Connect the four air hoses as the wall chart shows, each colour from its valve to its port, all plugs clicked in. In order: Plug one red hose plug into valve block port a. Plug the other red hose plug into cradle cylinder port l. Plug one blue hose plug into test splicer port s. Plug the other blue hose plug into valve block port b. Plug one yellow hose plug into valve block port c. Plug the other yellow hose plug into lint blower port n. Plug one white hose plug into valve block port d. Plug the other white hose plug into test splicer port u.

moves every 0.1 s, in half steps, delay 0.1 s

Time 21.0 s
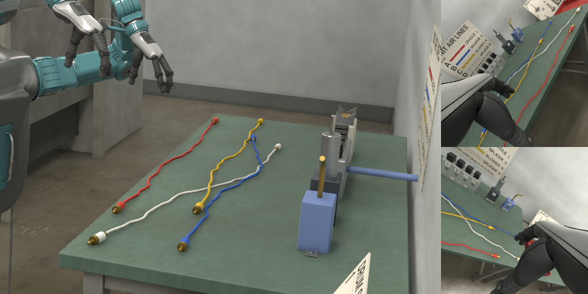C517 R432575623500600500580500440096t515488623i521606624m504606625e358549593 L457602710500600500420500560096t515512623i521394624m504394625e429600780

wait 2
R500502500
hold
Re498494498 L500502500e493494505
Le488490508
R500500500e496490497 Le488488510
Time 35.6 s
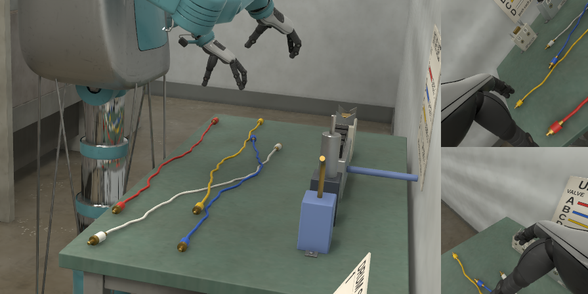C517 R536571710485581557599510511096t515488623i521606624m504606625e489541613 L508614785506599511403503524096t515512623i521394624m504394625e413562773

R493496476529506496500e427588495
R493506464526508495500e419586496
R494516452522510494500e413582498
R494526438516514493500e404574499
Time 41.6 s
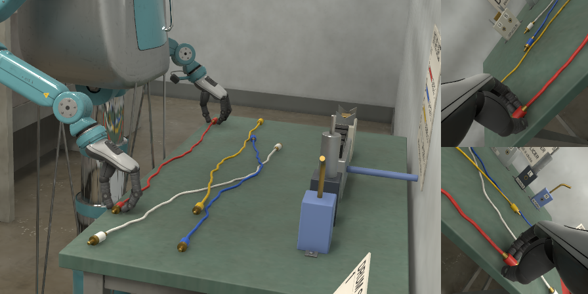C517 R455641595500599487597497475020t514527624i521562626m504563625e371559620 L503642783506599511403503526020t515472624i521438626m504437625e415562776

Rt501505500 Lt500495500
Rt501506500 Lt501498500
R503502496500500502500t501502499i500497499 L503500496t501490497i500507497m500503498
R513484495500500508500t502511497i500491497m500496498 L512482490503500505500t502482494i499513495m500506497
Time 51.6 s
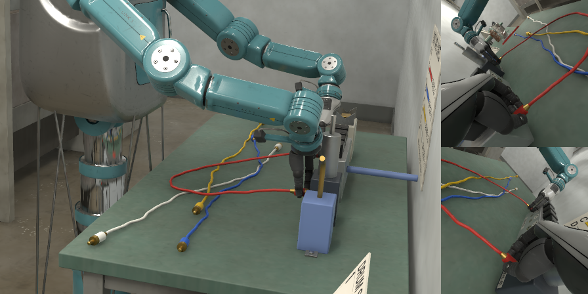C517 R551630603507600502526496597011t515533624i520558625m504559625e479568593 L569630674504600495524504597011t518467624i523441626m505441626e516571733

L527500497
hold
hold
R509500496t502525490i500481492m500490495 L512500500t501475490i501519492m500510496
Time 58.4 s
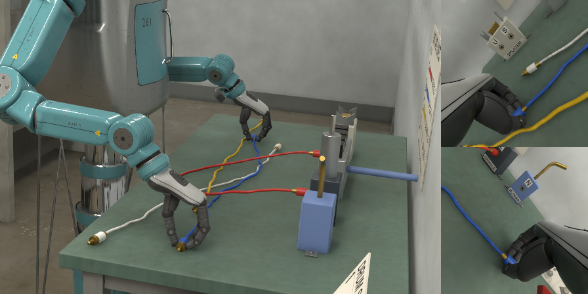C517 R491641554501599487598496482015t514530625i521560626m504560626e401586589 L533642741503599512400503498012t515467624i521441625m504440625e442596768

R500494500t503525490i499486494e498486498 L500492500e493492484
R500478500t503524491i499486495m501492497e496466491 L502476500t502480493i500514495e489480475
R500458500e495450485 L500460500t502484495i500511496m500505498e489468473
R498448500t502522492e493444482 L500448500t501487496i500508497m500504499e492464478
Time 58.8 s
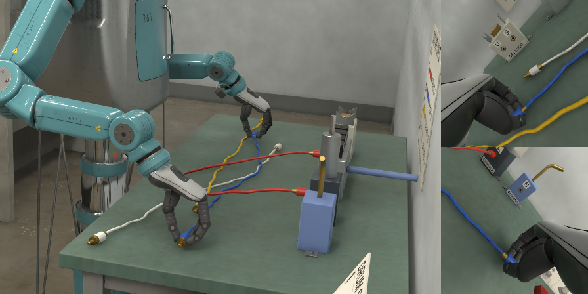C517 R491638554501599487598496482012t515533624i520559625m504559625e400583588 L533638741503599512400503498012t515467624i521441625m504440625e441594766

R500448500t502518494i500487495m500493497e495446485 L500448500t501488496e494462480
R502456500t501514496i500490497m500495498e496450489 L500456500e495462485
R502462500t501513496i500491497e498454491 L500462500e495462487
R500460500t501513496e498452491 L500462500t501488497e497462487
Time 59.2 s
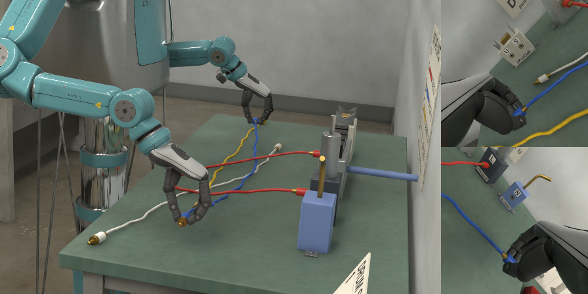C517 R491628554501599487598496482012t515532624i521559625m504559625e399571585 L533628741503599512400503498013t515468624i522441625m504440625e439586762

R498458500t501512496i500492497m500496498e498450491 L500458500t501487496e497462485
R498460500t501512497e498452491 L500460500e495460485
R500464500t501511497i500493498e500452492 L500464500e495460485
R500474500t501513497e502454492 L500474500e493462482
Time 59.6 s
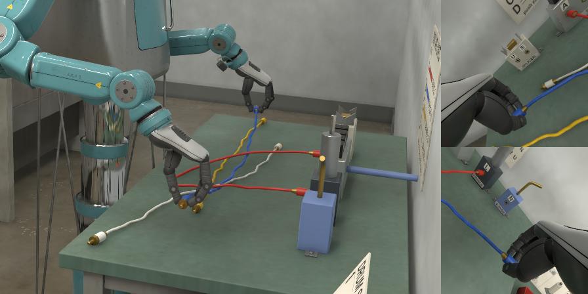C517 R491619554501599487598496482013t515531624i521559625m504559625e399561583 L533619741503599512400503498013t515468624i522441625m504440625e438578759

Rt501513496m500496499e502472492 Le495478485
R500498500 L500498500
Rt500511497
hold
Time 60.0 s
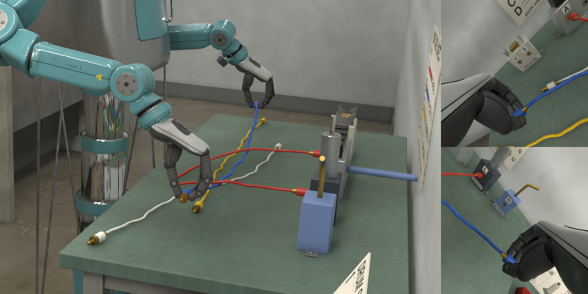C517 R491617554501599487598496482013t515532624i521560626m504560625e399555582 L533617741503599513400503498013t515468624i522441625m504440625e437573756

Rt500510497
Rt500510497m500496498
Ri499493497
Rt500509498i500494498
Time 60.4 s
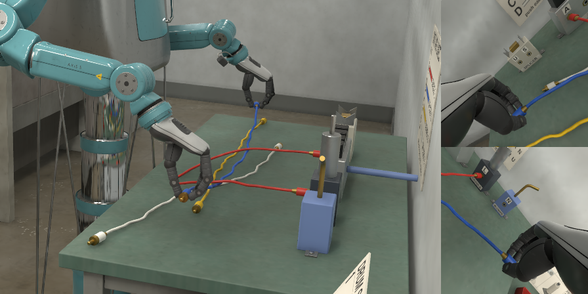C517 R491617554501599487598496482013t515531624i521559625m504559625e399555582 L533617741503599513400503498013t515468624i522441625m504440625e437573756

Rt500509497m501497499
Rt500511497i500494498
R486498507499500504500 L488498510501502504500e498496520
R467498520498502510500i499493498 L471496521504508509500e494488550
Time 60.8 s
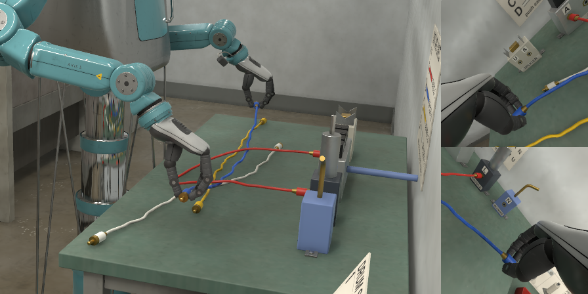C517 R491617554501599487598497482013t515531624i522559625m504559625e399555582 L533617741503599513400503498013t515468624i522441625m504440625e437573756

R445496538499502516500 L452496535507514514500e486480569
R428494551498502520500 L440496545509516518500t501486496i499509497m501505498e477472571
R419494555497504524500t500512496i500492497m500496498 L432494551510518522500t502484495i499510497e474468568
R417494556496504528500t500513496i500491497m500495498 L430492551511520525500t502482494i499512496m500506497
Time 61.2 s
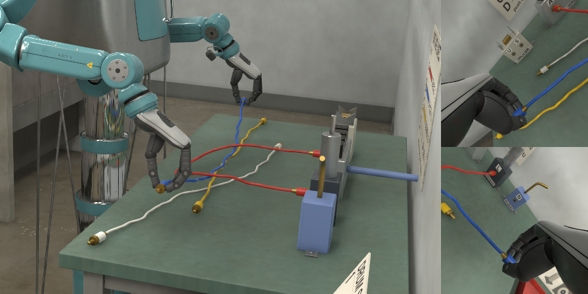C517 R478616563489598486598508481013t515532624i521559626m505559625e391554585 L522616749494598518401492508013t515468624i521441625m504440625e434570769

R431490555496504530500t500515495i499490496 L442488545513522525500
R455482550498504530500 L462482535513524527500
R484476540499494516500t501516495 L488476520505526515500i499511496
R508472528501480496500m500494498 L511470506496528497500
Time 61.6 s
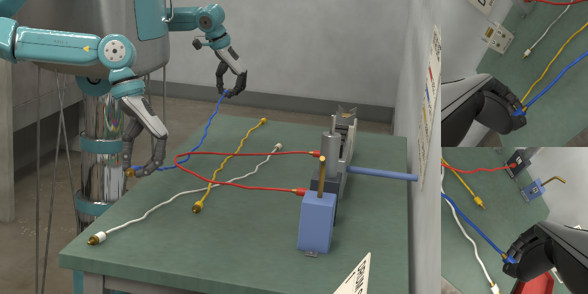C517 R465613574470594484594526478012t514532624i521559625m504559625e385552589 L510613758481594529406474523012t515468624i521441625m504440625e432563781

R531466519501472484500t501513496i500492497m500495498 L530464494491530486500t501486496i499509497m501504499
R553460511502468480500t501511497 L546460483489530483500t501488497i500508498
R572456509502468478500i500493498m500496499 L564456474489530483500i500508497
R584456509504470478500t501513496i500492497m500496498 L574456468487532483500
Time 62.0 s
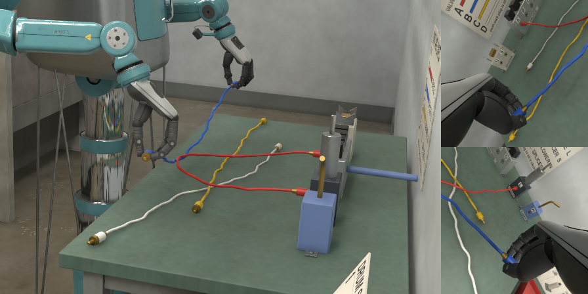C517 R473605577484597479599515498012t514532624i521559625m504559625e385549585 L518605756495597526412484544013t515468624i521441626m505440625e436559789

R586458518504470480500t501515496i499491497m500495498 L574458466488532481500t501487496
R586458530502468480500t501516495i499490496m500494497 L568462465488530481500
R574464540503468484500 L556470465490532488500t501486496
R561474543504466493500 L543478470493534496500i499509497
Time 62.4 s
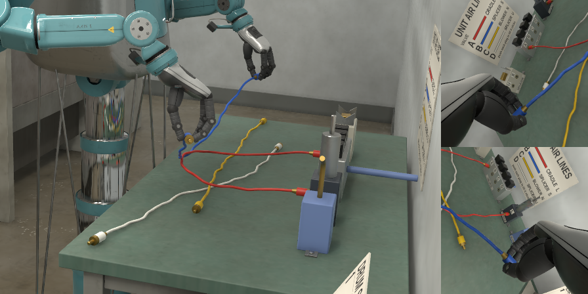C517 R492596582503598479598501521012t514532624i521559625m504559625e395548577 L534597749513598516424499564013t515468624i521441625m505440625e448557794

R554480548504464499500m500495498 L534486472496536501500
R550484557504462501500 L528490473498538502500
R550486567504462501500 L524492472498538502500t501489496i499508497m500504498
R550486576504462501500 L522494470497536504500t501487496
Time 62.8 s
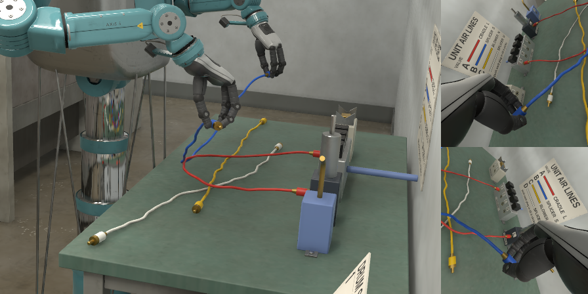C517 R504592593509598483589500546012t514532624i521559625m504559625e408548571 L541594742516598510444500583013t515468624i521441625m505440625e462553799

R549486577504462501500 L523496468497536504500i500509497
R549488579504464501500e579528522 L523496468497538504500
R551488580504464501500e582526529 L522494470498538502500t501483494i500511496m500505498
R551486580504462501500t500513496i500492497m501496498e586520530 L522494470498536502500t501484495i499510496
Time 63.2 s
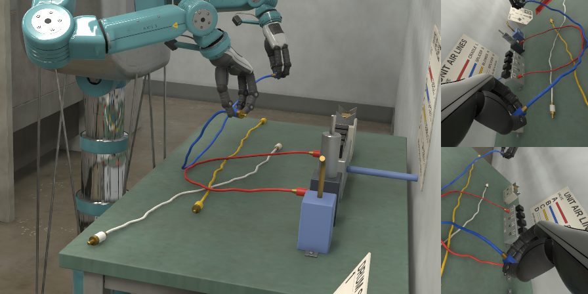C517 R515590610512599488573499568012t514532624i521559625m504559625e424553574 L546593735516599505468501595013t515468624i521441625m505440625e474551798

R549486579504462501500t500512496 L523496468497536504500t501482494i499511496
R549486579504464503500t501514495i500491497 L523496468497538504500i499512496
R548486573504464503500t501517495i500490497m500494498 L522496470498538502500m500506498
R544488564504462501500t502519494i499488496 L520496473500536502500
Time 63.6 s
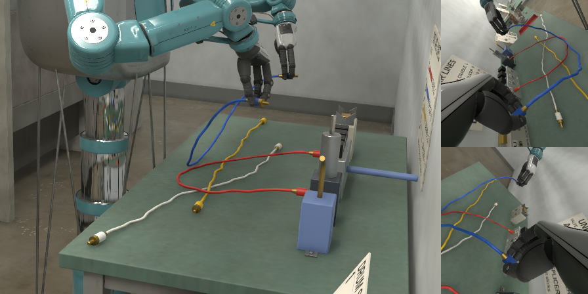C517 R525587627513599494552499586012t514532624i521559625m505559625e443556580 L551592729514599499495502600012t515468624i521441625m505440625e485551792

R538490553504462501500t502520493i499487495m500493497 L519498477499536504500
R532492541504464501500t502519493i499488495 L518500481497536504500
R545488540504474501500t502517494 L529504477498526502500t501484495i500511496m500505498
R563484543502488500500i499490496m500494498 L544510472500512500500
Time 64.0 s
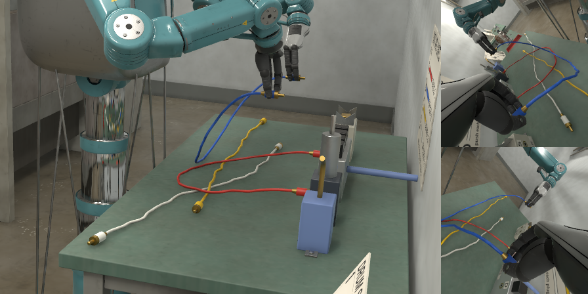C517 R533585638513599500527497596012t514532624i521559625m504559625e458554587 L555592724511599494521504598012t515468624i521441625m504440625e495550784

R565482534 L550514474
R554486513t502518494i499489496 L547516481
R533490501 L529512490500500500500t501485495i499510496
Lm500504498
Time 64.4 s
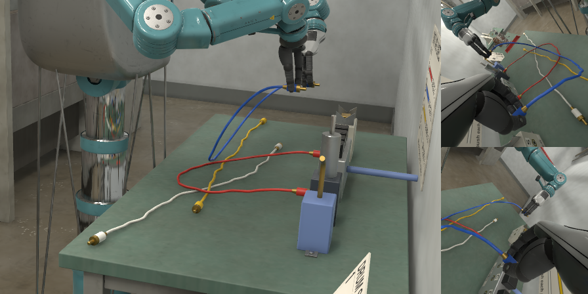C517 R546582643512599501524497597012t514532624i521559625m504559625e471549595 L565595719511599494524504597012t515468624i522441625m504440625e504549774

Rt501514496i500491497m500495498 Lt501489497i499507498
Rt501512496i500492497 L500500500m500503499
hold
Rt501512497i499493498 Li500508497
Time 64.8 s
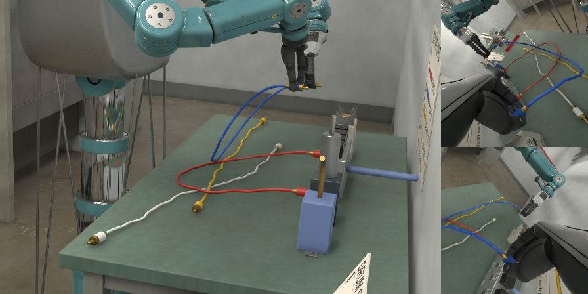C517 R546582643513599500524496597012t514532624i522559625m504559625e472549596 L565595719511599494524504597013t515468624i521441626m504440625e505549773

R500500498
Rt501514496i499492497 Lt501489497i500507497
R500508500e502508502 L500508500e499510496
R502522500t501512496i500492497m501496498e502522502 L500522500e499526496
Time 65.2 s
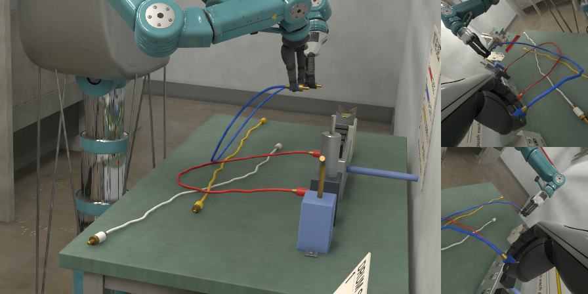C517 R546582643513599501524496597012t514532624i521559625m504559625e472549596 L565595719511599494524503597013t515468624i521441625m504440625e505549772

R500536500e502538500 L500536500e500540498
R500546500e502546498 L502546500e500546500
R500556500e500548500 L500554500t501488496i499508497e498550498
R500552500t502514496m500495498e500546500 L500550502e498548498
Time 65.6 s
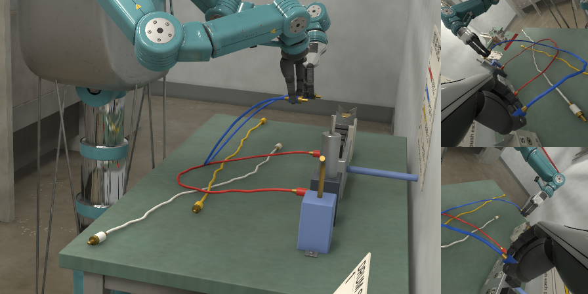C517 R547590643513599501524496597013t514531624i521559625m505559625e472556596 L565604719511599494524504597013t515468624i521441625m504440625e505556772

R500542500i499492497e502544498 L500544502e500544500
R500538500t502515496i499491497e503542496 L500540500t502487496m500504498e502542502
R500540500e503542496 L500540500t502486496i499509497e502544502
R500542500e503544496 L500540500t502485496m500505498e502544500
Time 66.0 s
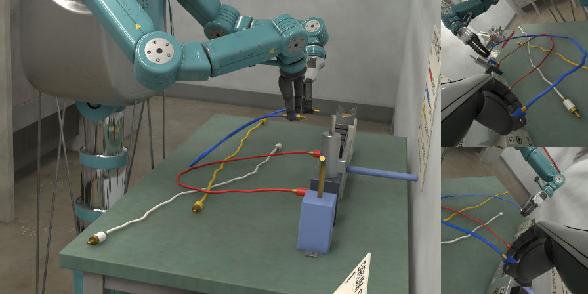C517 R546600643513599501524496597012t514532624i521559625m504559625e472565596 L565614719511599494524504597013t515468624i521441625m504440625e505566772

R500540500e503544496 L500540500e502544502
R500540500e503544496 L500542500t502484495i500510496e502544502
R500540500t502513496i500492497e503544496 L500542500t501485495e502544502
R500542498e503544496 L500542500t501486496i500510497e502544502
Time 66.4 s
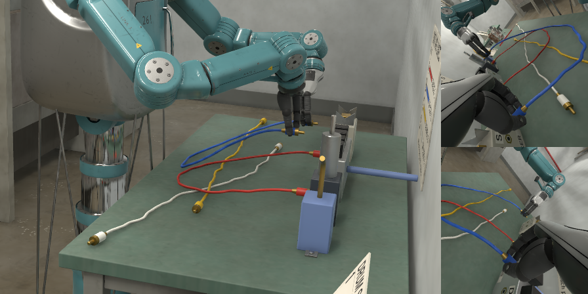C517 R547609643513599501524496597012t514532624i521559625m504559625e473575595 L565623719511599494524503597012t515468624i520441625m504440625e505576772

R500540498t501512496e503542495 L500538500e502544502
R500532500e506540493 L500530500e503542505
R500518502m500496499e506530493 L500518500t501487496i500509497m500504498e503532507
Rt502513496 Lt501488496i500508497
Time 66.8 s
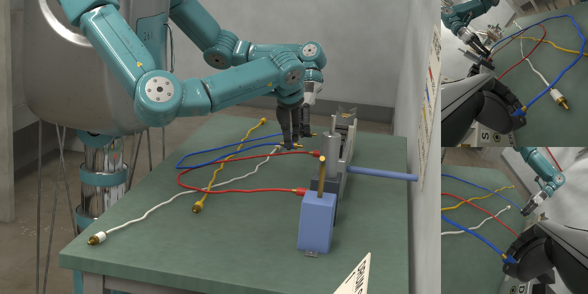C517 R547616643513599500524496597013t514531624i522559625m504559625e473584594 L565630719511599494524503597013t515468624i521441625m504440625e505585773

Lt501488497m500503499
Rt502514496m500495498 Lt501489497i499507497
Lt501488496
R500502500
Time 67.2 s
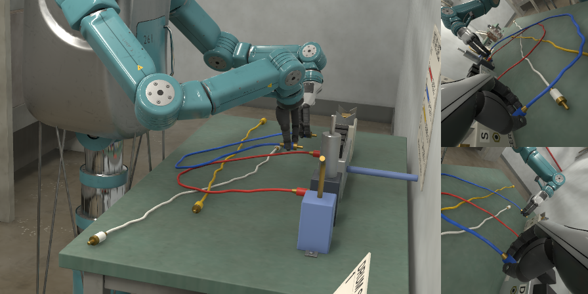C517 R546616643513599500524496597013t514532624i522559625m504560625e474585593 L565630719511599494524504597013t515468624i521441625m504440625e506587773

L504502499
L516500493t501486496i500509497m501504498
L528500492502498502500t501485496i500511497m501505498
L531500490t501484495i500511496
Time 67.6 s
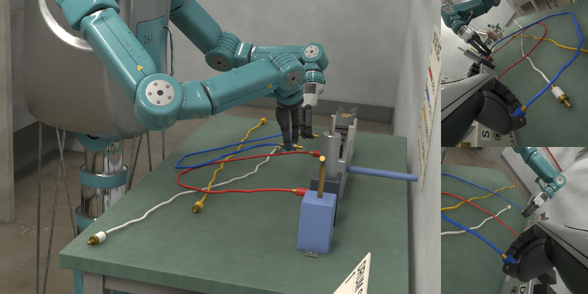C517 R546616643513599501524496597012t514532624i522559625m504559625e474585593 L568630718511599494524504597013t515468624i520440625m504440625e507586772

L528502492500498500500
L522500492500498500500t501485495i500510496
L517500495
L509500498500498500500t502486496i499509497m500504499
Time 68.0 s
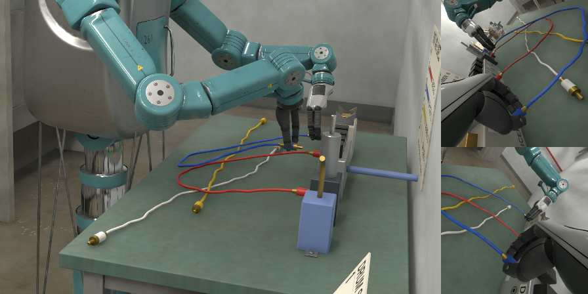C517 R546617643513599500524496597012t514532624i522559625m504559625e474586593 L573630716510599494523503597012t514468624i521441625m505440625e511584767

hold
L500500500t502487496
Li500509497
R502500509
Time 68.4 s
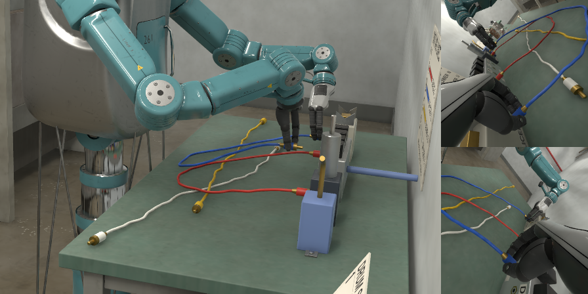C517 R546617643513599501524496597012t514532624i522559625m504559625e474586593 L574630716510599494522504598013t515468624i520441625m505440625e512584766

R507504528 L504498499500502498500t501488496i500508497
R514506552 L508498500499502496500
R519510575 L513498498
R521520586 L513500498
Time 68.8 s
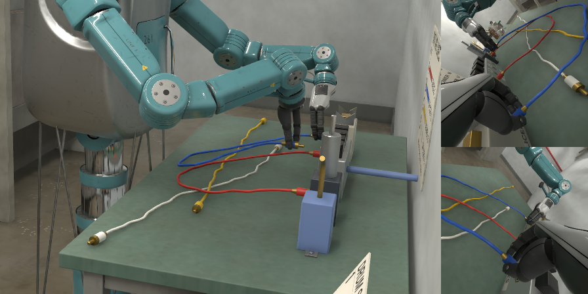C517 R549617651513599501524496597012t514532624i522559625m504559625e476586597 L575630716511599494523503597013t515468624i521441625m505440625e513583766

R517542575i499492497 Lt501486496i500509497
R512556551500500500500t503516495i499490496m500494497 Lt501485496i500510497m500505498
R505556526t503518494i499489496m500493497 Lt501482495i499512496
R502544509t503519494i499488496 Lt501481493i499513495m500506497
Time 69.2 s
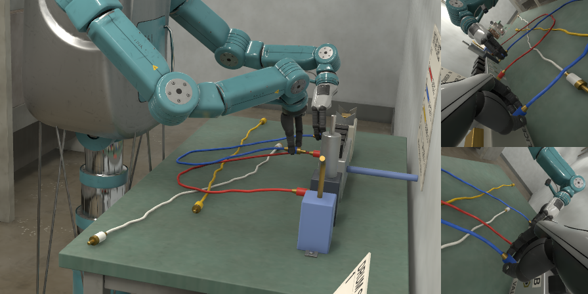C517 R552626665512599500524497597012t515532624i521559625m504559625e480587608 L576630716512599494523504597012t515468624i522441625m505440625e513583765

R500524500t503518494i499489496 Lt501481493
Rt502514496i499492497m500495498 Lt501483495i499512496m500505498
Rt502513496 Lt501484495i499511496
Rm500496498
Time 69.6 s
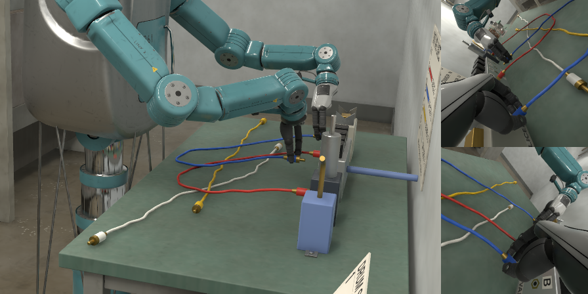C517 R552631665512599500524497597012t515532624i521559625m504559625e480588610 L576630716512599494523504597012t515468624i521441625m505440625e513583765

R506500499 Lt501486495i500510496
R519498498500498500500 Lm500504498
R531496496 Lt501487496i500509497
R534496495 Lt501485495i499510496
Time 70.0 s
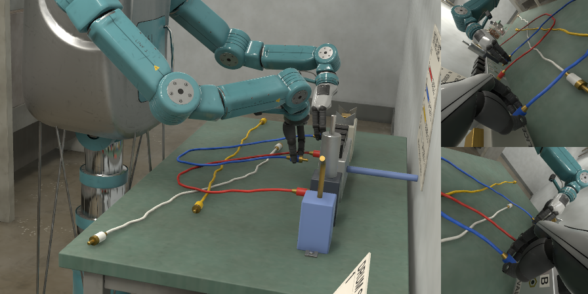C517 R554630665512599500524497597012t515532624i521559625m504559625e481587611 L576630716512599494523503597012t515468624i521441625m505440625e513583765

R529496496t502516495i500490497m500495498 Lt501482494i499512496m500506498
R526496495498498498500t502515495i500491497 Lt501481494
R519496496t501514496 Li499513495
Rt501513496i499492497
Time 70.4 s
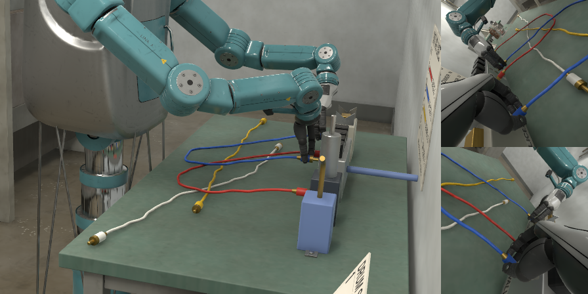C517 R560630664513599500522497597012t515532624i522559625m503559625e485583614 L576630716512599494523503597012t515468624i521441625m505440625e513583765

Lt501483494i499512495
Lt501484495i499511496m500505498
R500502500
R502502500 Li499510496
R504502499502502502500 Lt501485495
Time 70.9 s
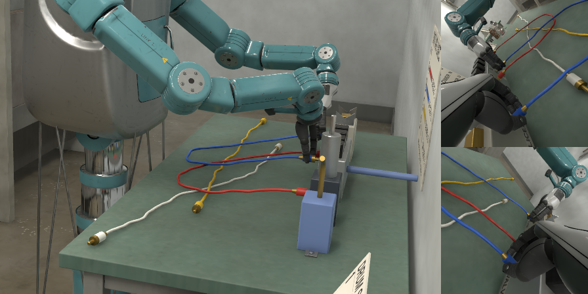C517 R561630663513599500522497597012t515532624i521559625m503559625e486582614 L576630716512599494523504597012t515468624i521441625m505440625e513583765

R509500498501502504500
R513500498
R513500498
Lt501483495i500511496
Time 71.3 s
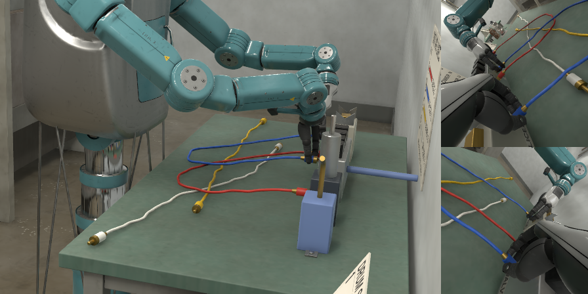C517 R562630663511599501523497597012t515532624i521559625m503559625e488580616 L576630716512599494523504597012t515468624i520441625m505440625e513583765

hold
Rt501515496i499491497
R502502498t501517495i499489496
Rt501519494i499488496m501494498 Lt500484495
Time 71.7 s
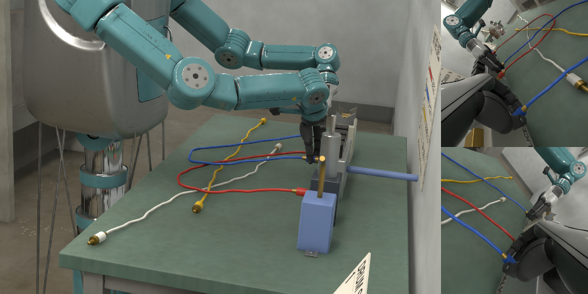C517 R563630663511599501523497597012t515532624i521559625m503559625e488580616 L576630716512599494523504597012t515468624i521441625m505440625e513583765

Rt501518494
R502500498t502524491i499484494m501492497 Lt501479492i499514495m500507497
R503500495t503532485i499478490m501489495 L504502501t503468486i499521491m500511495
R506500493t503533485 L508502500t503466485i499522490
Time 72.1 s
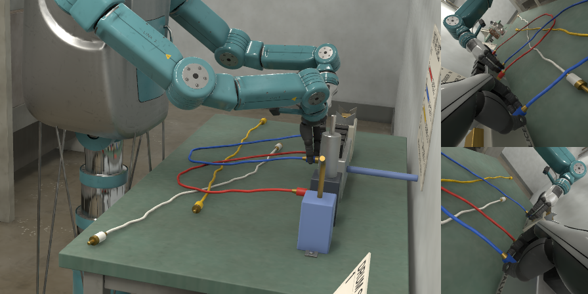C517 R563630663512599501523497597012t515532624i521559625m504559625e488580616 L576630716512599494523504597012t515468624i521441625m505440625e513583765

R512502492t503534484i499477489m500487494 L514500501t504466484i499524489m500512494
R516502491t503533485 L518500500
R518500491 L519500498
R516500491 L517502497
